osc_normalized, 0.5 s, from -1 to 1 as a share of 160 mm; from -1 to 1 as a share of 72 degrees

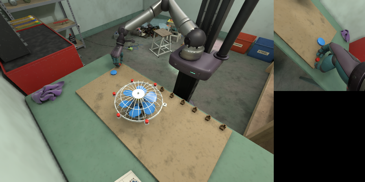R 331 -416 30, 0 0 -100, 97 25 0, 27, tips 15 26 124, 24 68 125, 6 67 125, -10 40 66, -21 39 59. Base. Camera 795 263 626, -45 -48 -76, -70 71 -3

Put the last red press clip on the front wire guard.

[0.000, 0.000, 0.000, 0.000, 0.000, 0.000, 0.75, 0.000, 0.042, 0.000, 0.000, -0.062, 0.001, 0.000, -0.049, 0.000, 0.000, 0.000, 0.000, 0.000, 0.000, 0.000, 0.000, 0.000, 0.000]
